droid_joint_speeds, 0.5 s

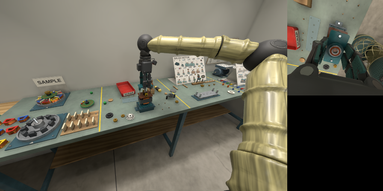R joints 131 44 69 105 119 91 -38, 680 -186 202, 0 0 -100, -100 -6 0, 48. Torso joints 429. Base. Head -15 33. Camera 136 -25 478, 81 -22 -54, -27 -96 0

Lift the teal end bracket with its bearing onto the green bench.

[0.10, -0.01, 0.01, -0.19, 0.08, 0.15, -0.01, 0.66, 0.000, 0.000, 0.000, 0.000, 0.00, 0.00]
